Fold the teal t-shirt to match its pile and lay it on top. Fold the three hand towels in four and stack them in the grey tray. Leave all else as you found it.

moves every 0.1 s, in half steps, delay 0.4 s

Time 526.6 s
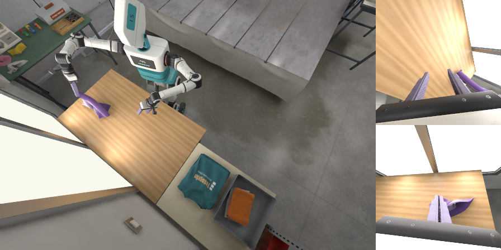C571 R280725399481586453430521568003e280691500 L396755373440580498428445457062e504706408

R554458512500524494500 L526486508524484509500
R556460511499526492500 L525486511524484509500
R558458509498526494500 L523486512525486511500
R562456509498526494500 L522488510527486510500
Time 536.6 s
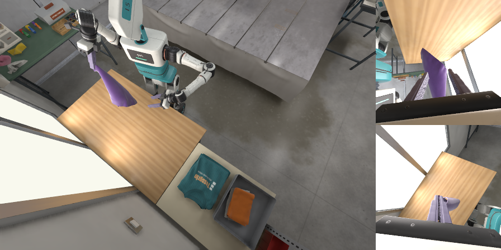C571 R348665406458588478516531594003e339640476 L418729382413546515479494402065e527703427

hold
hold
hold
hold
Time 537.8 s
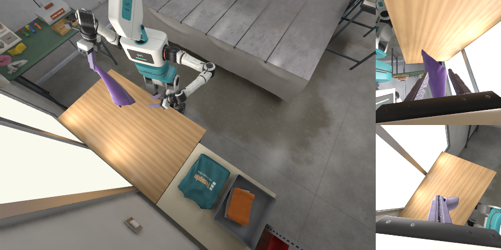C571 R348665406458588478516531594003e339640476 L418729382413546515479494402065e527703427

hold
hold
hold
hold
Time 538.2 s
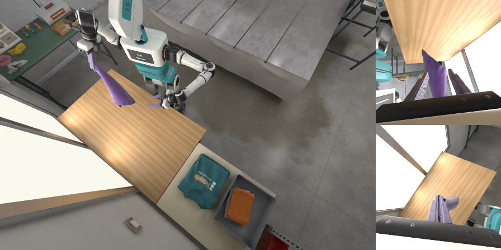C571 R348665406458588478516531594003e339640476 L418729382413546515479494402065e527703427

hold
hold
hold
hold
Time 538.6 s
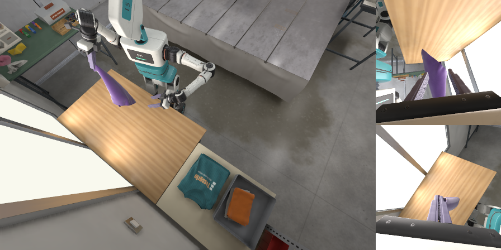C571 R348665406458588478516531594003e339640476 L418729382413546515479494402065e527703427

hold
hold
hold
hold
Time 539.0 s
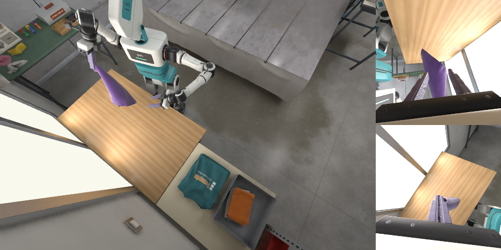C571 R348665406458588478516531594003e339640476 L418729382413546515479494402065e527703427

R500500500500496500500
R499500498501490502500
R499500496501482502500
R498500494503476501500
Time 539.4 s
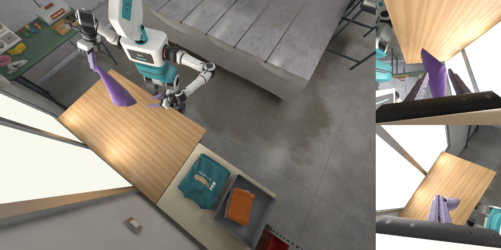C571 R348665406458588478516531594003e339640476 L418729382413546515479494402065e527703427

R498500494503476503500
R500502494501476504500
R499502492499474504500
R498500494500474506500
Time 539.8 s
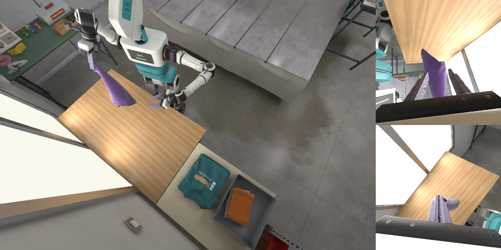C571 R348665405460588474504530595003e336640478 L418729382413546515479494402065e527703427

R500500494500474506500
R500500494500474506500
R498502492500474506500
R498502492498474507500
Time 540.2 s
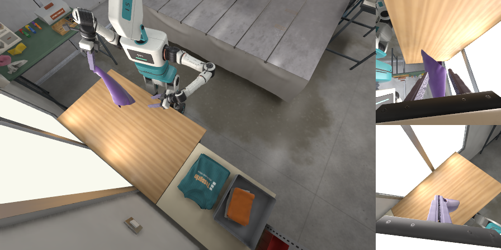C571 R348665404462587468487530595003e333640479 L418729382413546515479494402065e527703427

R500502494496476508500
R500500494497476509500
R500500494497476509500
R499502492497476509500
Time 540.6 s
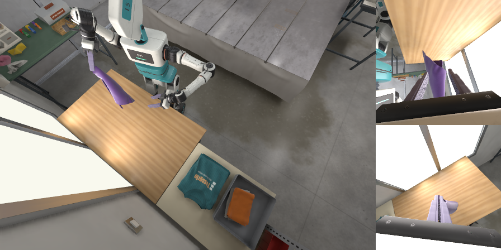C571 R347666402465585459465529589003e327641481 L418729382413546515479494402065e527703427

R499502492497476509500
R500502494496478512500
R500502494494478513500
R500500494496476512500
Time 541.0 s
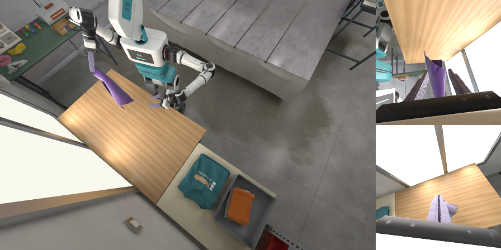C571 R347666401467581452450528582003e323641483 L418729382413546515479494402065e527703427

R498500492495478510500
R499502492493478511500
R500504494494478513500
R500502494494478513500
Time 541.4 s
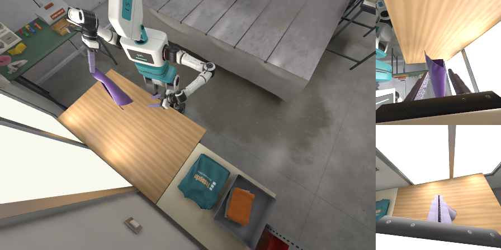C571 R347666399469576443434526571003e318643485 L418729382413546515479494402065e527703427

R502502493494478513500
R499502492492478513500
R500502494492480513500
R500502494491480511500e478510518
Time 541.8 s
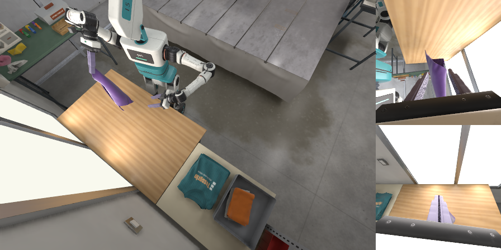C571 R347667398473570434420522556003e312645488 L418729382413546515479494402065e527703427

R500502494491480511500
R500502494490480514500
R500504494490480514500
R500504494490480514500
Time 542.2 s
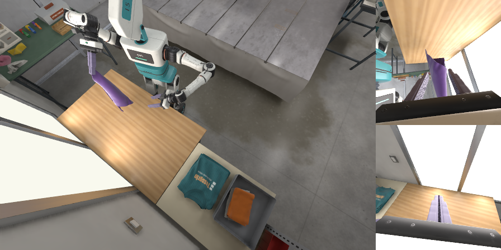C571 R347667396477564427411517543003e308647490 L418729382413546515479494402065e527703427

R500502494489480512500
R500502494489482512500
R498502494489486510500
R499502496492490509500
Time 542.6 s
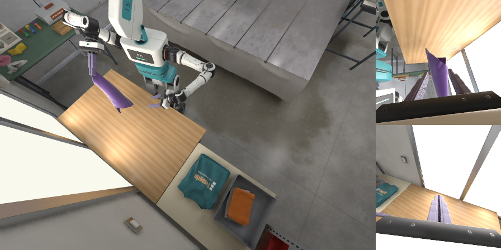C571 R347668395482556419405511528003e302650493 L418729382413546515479494402065e527703427

R499502498497494505500
hold
hold
hold
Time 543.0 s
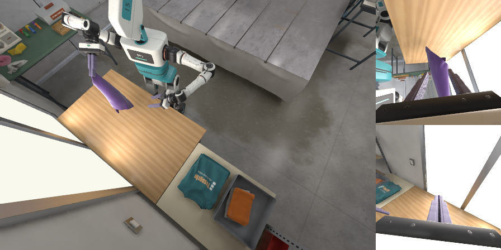C571 R347669393488548413401504516003e297654496 L418729382413546515479494402065e527703427

hold
hold
hold
hold
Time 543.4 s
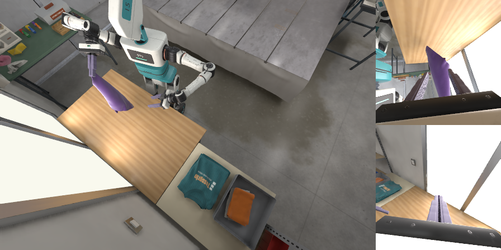C571 R347669393489547413401503514003e296655496 L418729382413546515479494402065e527703427

hold
hold
hold
hold
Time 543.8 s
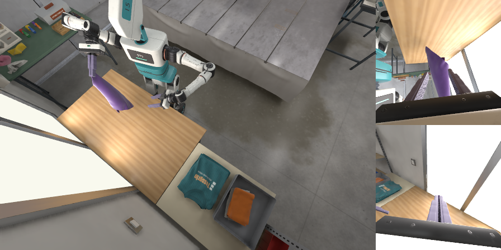C571 R347669393489547413401503515003e296655496 L418729382413546515479494402065e527703427

hold
hold
hold
hold
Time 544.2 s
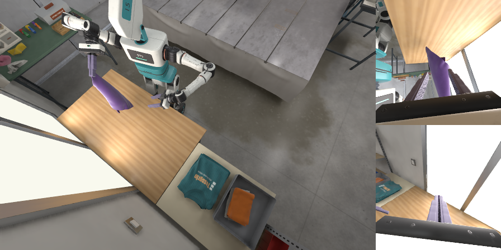C571 R347669393489547413401503515003e296655496 L418729382413546515479494402065e527703427

hold
hold
hold
hold
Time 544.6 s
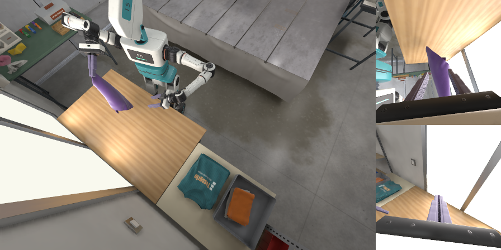C571 R347669393489547413401503515003e296655496 L418729382413546515479494402065e527703427

hold
hold
hold
hold
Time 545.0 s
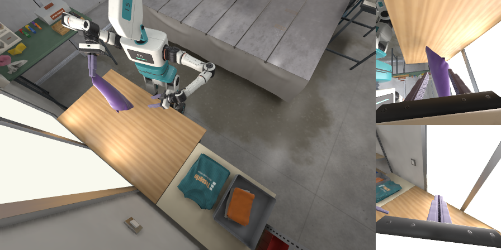C571 R347669393489547413401503515003e296655496 L418729382413546515479494402065e527703427

hold
hold
hold
hold
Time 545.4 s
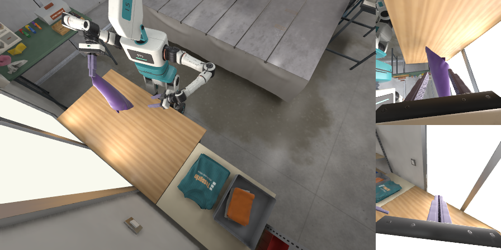C571 R347669393489547413401503515003e296655496 L418729382413546515479494402065e527703427

hold
hold
hold
hold
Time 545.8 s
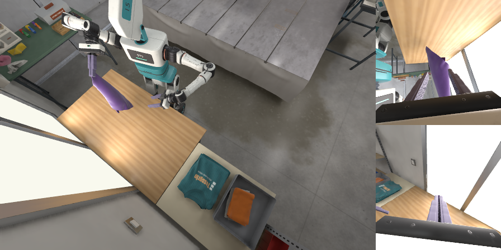C571 R347669393489547413401503515003e296655496 L418729382413546515479494402065e527703427

hold
hold
hold
hold
hold
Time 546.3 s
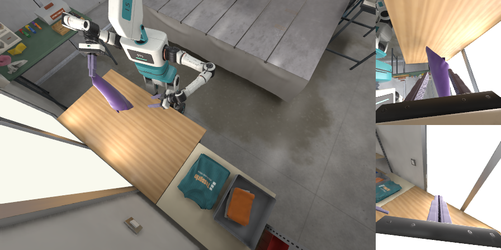C571 R347669393489547413401503515003e296655496 L418729382413546515479494402065e527703427

R502498499498494501500 L500502500
R504498499498488501500 L500504500
R506498500500482500500 L500508500
R508498499501476502500 L500510500
R508498499501474502500 L500510500501500502500
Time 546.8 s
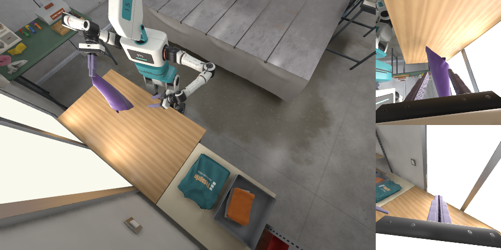C571 R347669393489547412401503514003e295655496 L418729382413546515479494402065e527703427

R509498501500474500500 L498510501
R509498503500476500500 L498512501501500502500
R509498503501476502500 L498510501
R509498503499474503500e484520508 L500510500501500502500
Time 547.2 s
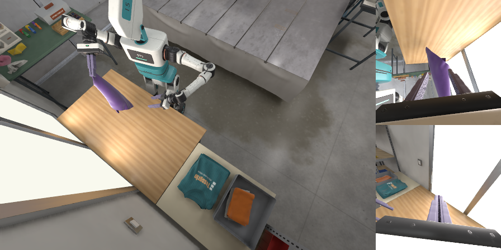C571 R348668393501547412400502499003e291661497 L418731382413546515479494402065e527704427

R508498504500474500500 L500512500
R508498504500474500500 L498512501501500502500
R509498503500474500500 L498510501
R510498505500476500500 L498510501501502502500
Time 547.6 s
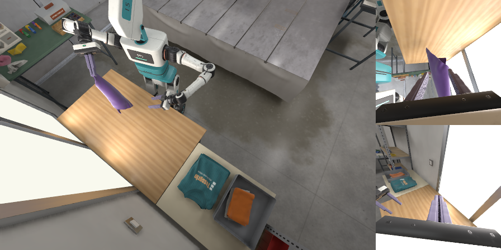C571 R350668394515547413401501483003e287665498 L418733382412545516480494402065e527704427

R509498508498476501500 L498512501501500504500
R509500508498474501500 L498512501
R508498506500474500500 L501510502501500502497
R506498506500474500500 L501512502501502502500
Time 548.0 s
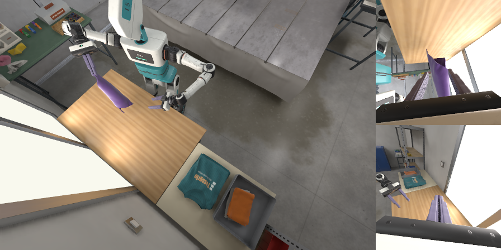C571 R352667394533547418407501463003e283671498 L417735382411543516479494402065e527705427

R507500508500474500500 L498512501501500504500
R508498510500474500500 L496512501
R508498510500476500500 L498512501501500502500
R509500510501476502500 L497512499501502502500
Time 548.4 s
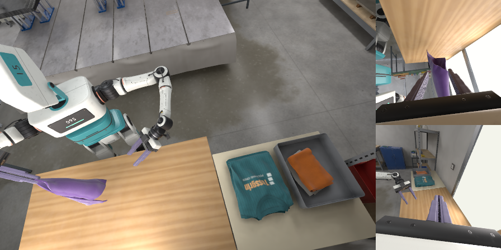C562 R348646280587546482480500402003e225653296 L401716317427542446557494418065e443685428

R498500515500474500500 L499512497498502504500
R497500514500474500500 L496512498
R497498514500474500500 L497512496499500502500
R496498516500474500500 L497512496498500504500
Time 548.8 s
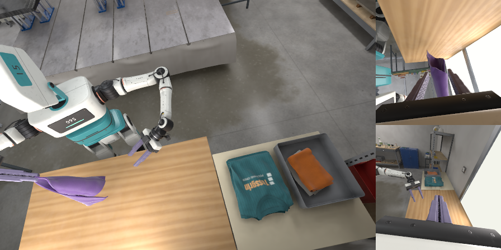C562 R347646282589546499499500400003e226657293 L401719317426540446557494418062e443685428

R496500516500476500500 L499514497500500504500
R496498516500476500500 L496514498500502504500
R496498516502474501500e523498492 L495512497498502504497
R496500516500474500500 L496512495
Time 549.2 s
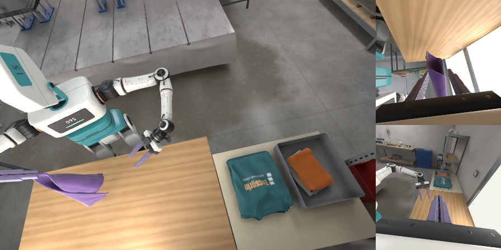C562 R347646286587547518520500402003e231660290 L400722316425537446557495418062e443687426

R495500518500476500500 L497512496499502502500
R494498519499476502500 L497514496498502504500
R493498517499476502500 L497514496498502504500
R495500513500480500500 L497510496498500504500
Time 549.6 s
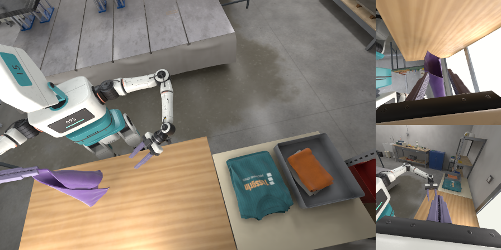C562 R346645289582547534539500408003e236660288 L399725315423534446556496417062e444688425

R497500510501484498500 L497508496501500503500
R497500505500492500500
hold
hold
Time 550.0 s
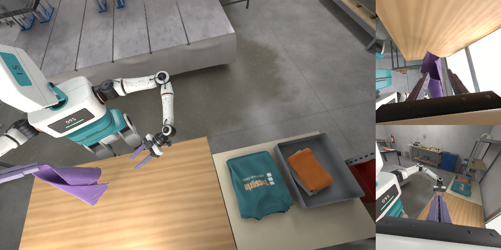C562 R344645293574547548554500416003e242660286 L399728314421532447555496416059e444689423

hold
hold
hold
hold
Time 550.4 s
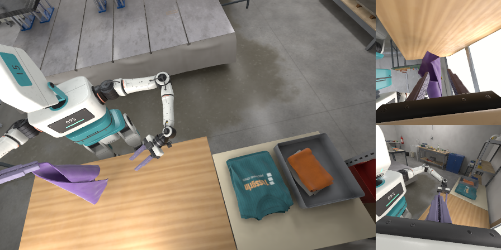C562 R344645294572547551558500419003e243661286 L398729314421531447555497417059e444689422

hold
hold
hold
hold
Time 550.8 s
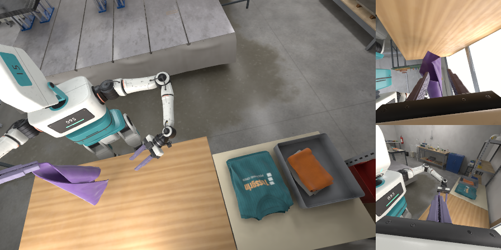C562 R344645294572547551558500419003e243661286 L398729314421531447555497417059e444689422

hold
hold
hold
hold
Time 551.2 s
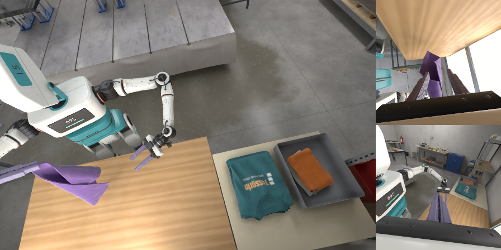C562 R344645294572547551558500419003e243661286 L398729314421531447555497417059e444689422

hold
hold
hold
hold
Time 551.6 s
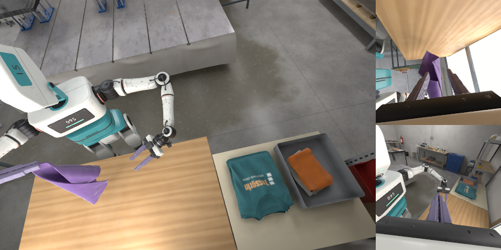C562 R344645294572547551558500419003e243661286 L398729314421531447555497417059e444689422

hold
hold
hold
hold
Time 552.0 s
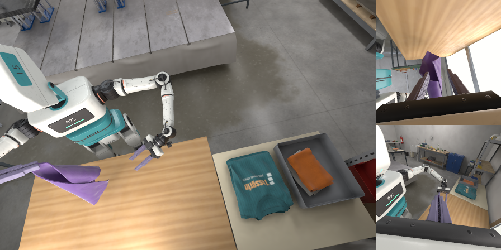C562 R344645294572547551558500419003e243661286 L398729314421531447555497417059e444689422

hold
hold
hold
hold
hold
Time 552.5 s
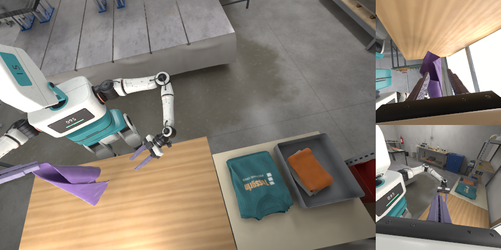C562 R344645294572547551558500419003e243661286 L398729314421531447555497417059e444689422

hold
hold
hold
hold
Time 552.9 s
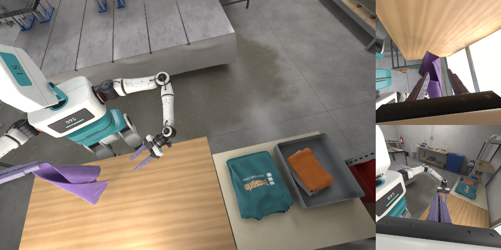C562 R344645294572547551558500419003e243661286 L398729314421531447555497417059e444689422

hold
hold
hold
hold
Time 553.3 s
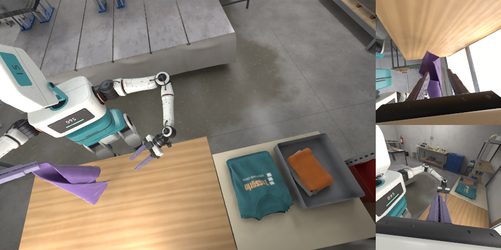C562 R344645294572547551558500419003e243661286 L398729314421531447555497417059e444689422

hold
hold
hold
hold
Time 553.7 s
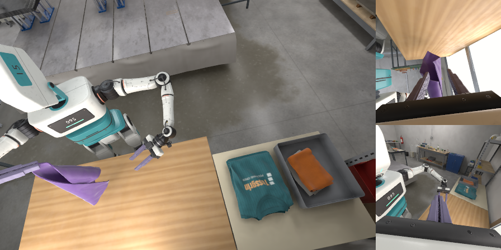C562 R344645294572547551558500419003e243661286 L398729314421531447555497417059e444689422

hold
hold
hold
hold
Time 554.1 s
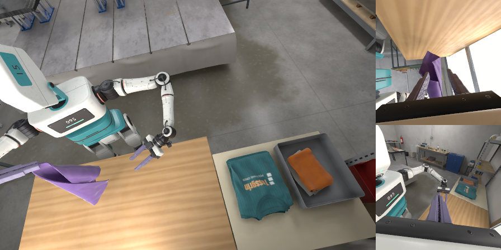C562 R344645294572547551558500419003e243661286 L398729314421531447555497417059e444689422

hold
hold
hold
hold
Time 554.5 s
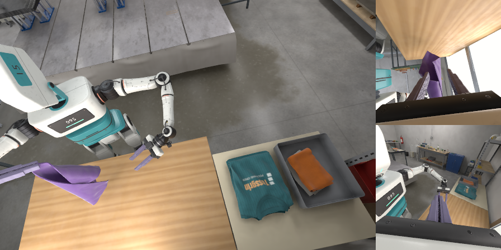C562 R344645294572547551558500419003e243661286 L398729314421531447555497417059e444689422

hold
L486504497500496500497
L471508491500492500500
R499498502 L453514486500486500500
L440518481503484499500
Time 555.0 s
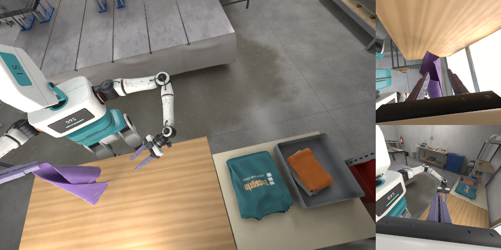C562 R344645294572547551558500419003e243661286 L398729314421531447555497417059e444689422

L436520479503482499500
R500500500 L435522478503482499490
L436522479503480499500
L436520479503480499496
